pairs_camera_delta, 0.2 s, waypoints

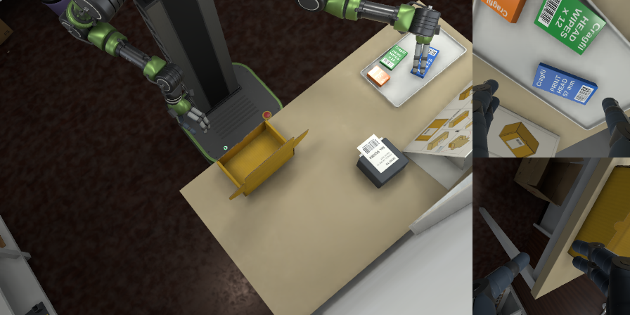R -134 -101 1606, 58 68 44, 67 -10 -73, 54, tips 0 -36 145, 12 35 147, -12 35 147. L 642 -360 1530, 28 45 85, 34 -87 35, 126, tips 0 75 145, 12 -74 147, -12 -74 146. Base. Camera 2334, -14 -31 -94

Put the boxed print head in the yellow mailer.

R: position x=+0 y=+0 z=+0 rotation rx=-0.1 ry=-0.1 rz=+0.0 grip=+1 thumb thumb_x=+0 thumb_y=+0 thumb_z=+1 index index_x=+0 index_y=+0 index_z=+0 middle middle_x=+0 middle_y=+0 middle_z=+0 | L: position x=+25 y=-9 z=-4 rotation rx=+7.8 ry=+4.0 rz=+9.5 thumb thumb_x=+0 thumb_y=+0 thumb_z=+0 index index_x=+0 index_y=+1 index_z=+0 middle middle_x=+0 middle_y=+0 middle_z=+0 | base forward=+0 left=+0 turn_left=+0.0
